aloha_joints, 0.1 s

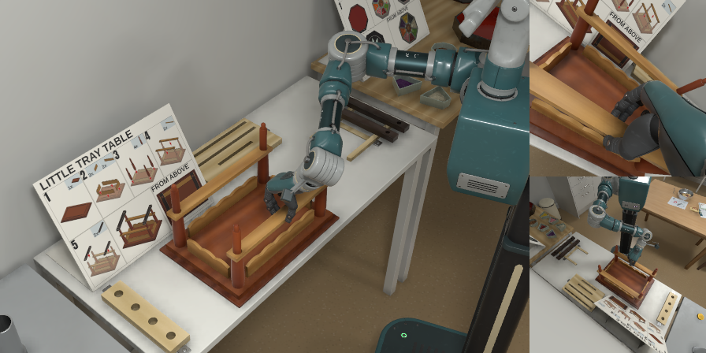R joints 90 -2 -107 99 56 -94 124, 464 146 145, -1 0 -100, 94 -34 -1, 28, tips 16 24 125, 21 67 126, 5 67 126, -10 40 66, -21 39 60. Torso joints 702. Base. Camera 83 1264 1308, 27 -70 -66, -93 -36 1
[1.564, -0.027, -1.865, 1.727, 0.983, -1.634, 2.171, 0.29, 0.016, 0.024, 0.125, 0.021, 0.067, 0.126, 0.005, 0.067, 0.126, -0.010, 0.040, 0.066, -0.021, 0.039, 0.060, 0.702, 0.000, 0.000, 0.000]

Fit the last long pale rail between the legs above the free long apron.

[1.563, -0.027, -1.865, 1.727, 0.982, -1.634, 2.171, 0.46, 0.013, 0.010, 0.124, 0.020, 0.072, 0.126, 0.005, 0.071, 0.125, -0.010, 0.040, 0.066, -0.021, 0.039, 0.060, 0.702, 0.000, 0.000, 0.000]
